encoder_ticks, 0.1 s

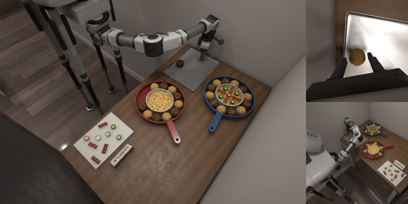R joints -2 103 -96 77 -77 87 57, 695 398 37, 1 0 -100, 37 -93 0, 62. Torso joints 574. Camera 1032 -456 830, -36 40 -84, 75 66 0
2020,3216,959,2929,1175,3038,2695,62,574

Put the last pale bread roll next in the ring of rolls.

2020,3216,959,2929,1175,3038,2696,43,574
